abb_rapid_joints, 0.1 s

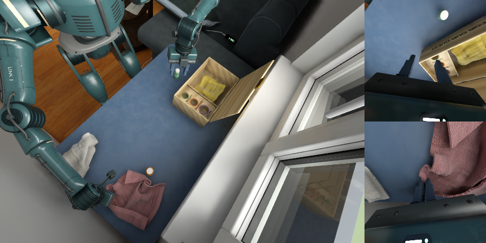R joints 72 33 -81 37 81 -77 67, 604 -380 756, 1 0 -100, 89 46 1, 5. L joints 94 54 -90 122 90 -83 36, 401 171 929, 11 -12 -99, 54 84 -4, 50. Torso joints 336. Base. Camera 693 -198 1576, -15 33 -93, 64 75 17
T_ROB_R: MoveAbsJ [71.9,33.0,-80.5,37.4,81.1,-76.9,66.6], vmax, fine, tool0;
T_ROB_R: g_MoveTo 4.5;
T_ROB_L: MoveAbsJ [94.3,53.8,-90.3,122.1,90.3,-82.5,36.0], vmax, fine, tool0;
T_ROB_L: g_MoveTo 50.1;
Set_torso [336.5];
Set_base [0.0,0.0,0.0];

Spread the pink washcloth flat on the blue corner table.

T_ROB_R: MoveAbsJ [72.2,33.5,-80.5,38.3,81.0,-77.4,67.3], vmax, fine, tool0;
T_ROB_R: g_MoveTo 0.0;
T_ROB_L: MoveAbsJ [94.1,54.3,-90.1,122.4,90.2,-81.8,35.1], vmax, fine, tool0;
Set_base [0.0,0.1,0.0];
